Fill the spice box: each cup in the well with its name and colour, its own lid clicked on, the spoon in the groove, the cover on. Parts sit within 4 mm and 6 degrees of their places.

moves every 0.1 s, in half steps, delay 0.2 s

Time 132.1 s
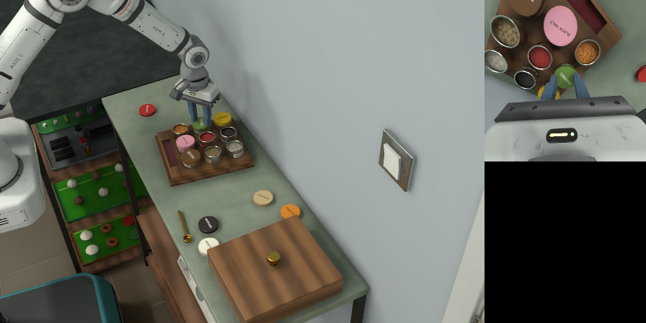C544 R463784589501600500412500547032e402660561

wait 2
R500506500
R502480497499500502532
R515474478
R526478457
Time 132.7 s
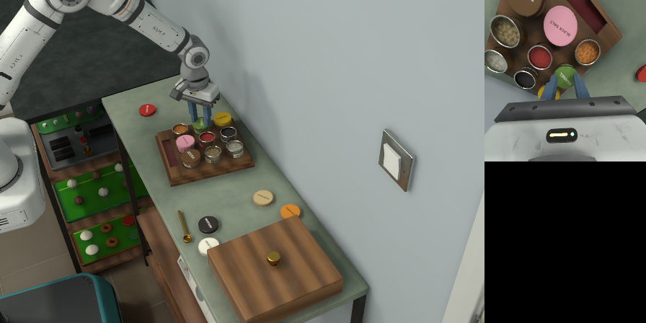C544 R463784589499600500412500547032e401660561

R535494443
R540498440
R550496424
R560496408
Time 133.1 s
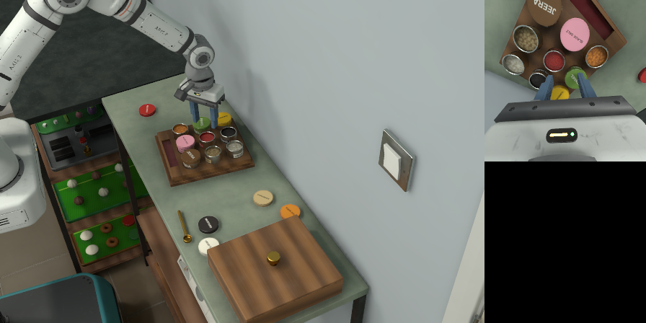C544 R468781581499600500412499547057e404659555

R568500398
R568502398
R568500398498500499500
R569500397
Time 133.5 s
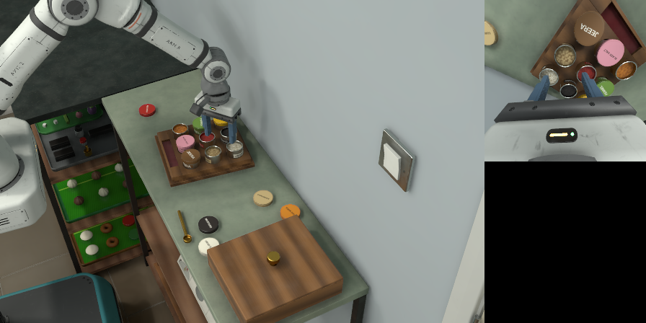C544 R480781563499600500412499547064e410663546

R569502397
R566506397
R563516404
R557530415
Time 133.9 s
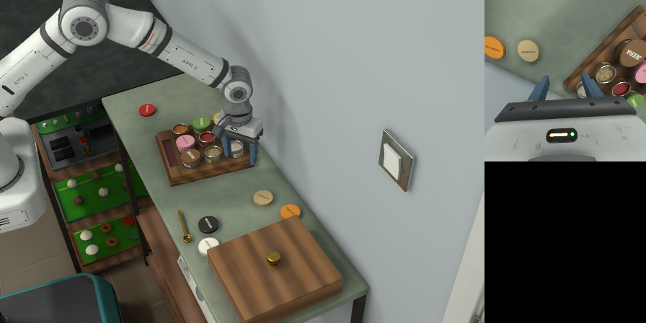C544 R494781542500600500411500547064e417671535

R540540443
R522540469
R506528489
R501516498
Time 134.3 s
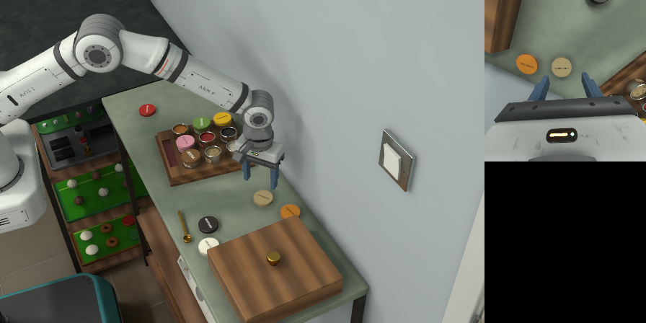C544 R504787527499600500412499547064e424681529

hold
hold
hold
hold
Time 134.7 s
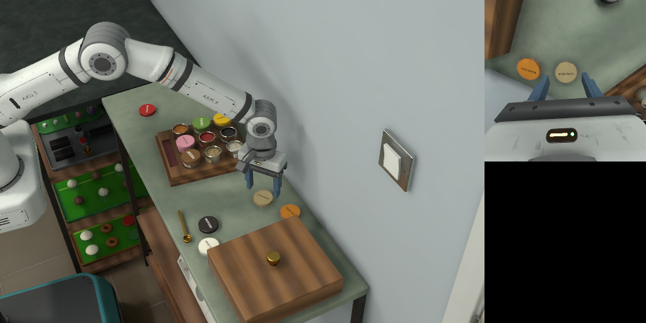C544 R504790526500600500412500547064e424682529

R499518502
R499536502
R497542500
R500530500
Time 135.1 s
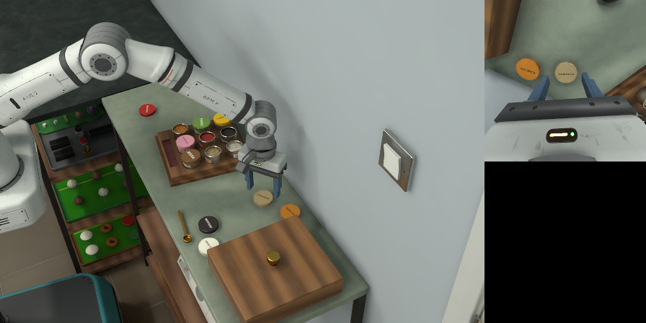C544 R504794527500600500412500547064e425684529

R500516500
R500506500
hold
R498498499500500500473
